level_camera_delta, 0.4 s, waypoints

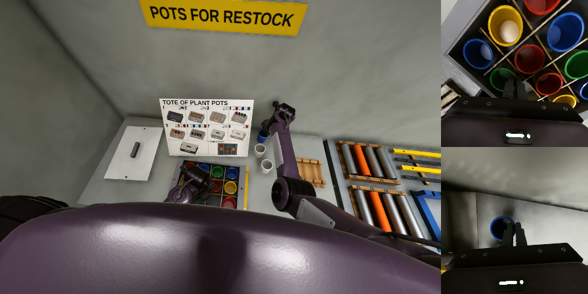R 258 687 489, -3 98 22, 99 0 13, 6. L -81 684 157, -3 100 -3, 79 4 61, 5. Base. Camera 753, 0 86 50, 100 0 0

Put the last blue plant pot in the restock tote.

R500502500500500500494 L500501499500500500513 B500500500
